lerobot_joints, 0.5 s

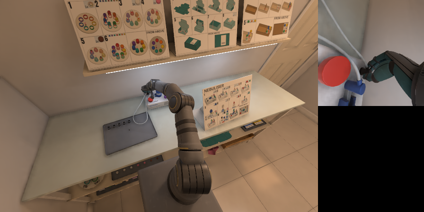R joints 19 65 30 57 -12 19 -66, 725 -10 92, 38 -32 -87, 64 77 0, 12, tips 13 25 105, 20 51 106, 6 49 106. Torso joints 586. Base. Head -19 49. Camera 14 133 735, 63 -21 -75, -32 -95 0
{"j1.pos": 18.9, "j2.pos": 65.4, "j3.pos": 29.6, "j4.pos": 56.7, "j5.pos": -11.8, "j6.pos": 19.4, "j7.pos": -66.4, "grip.pos": 15, "thumb_x.pos": 12.9, "thumb_y.pos": 25.1, "thumb_z.pos": 105.3, "index_x.pos": 20.1, "index_y.pos": 50.9, "index_z.pos": 105.8, "middle_x.pos": 5.7, "middle_y.pos": 49.4, "middle_z.pos": 106.4, "t1.pos": 585.6, "forward.pos": 0.0, "left.pos": 0.0, "turn_left.pos": 0.0, "pan.pos": -18.9, "tilt.pos": 48.6}

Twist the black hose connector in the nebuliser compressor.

{"j1.pos": 5.9, "j2.pos": 61.5, "j3.pos": 9.6, "j4.pos": 58.5, "j5.pos": -9.9, "j6.pos": 14.7, "j7.pos": -43.6, "grip.pos": 0, "thumb_x.pos": 14.9, "thumb_y.pos": 47.3, "thumb_z.pos": 96.5, "index_x.pos": 18.1, "index_y.pos": 38.8, "index_z.pos": 101.1, "middle_x.pos": 4.7, "middle_y.pos": 39.9, "middle_z.pos": 100.3, "t1.pos": 585.6, "forward.pos": 0.0, "left.pos": 0.0, "turn_left.pos": 0.0, "pan.pos": -18.9, "tilt.pos": 48.6}
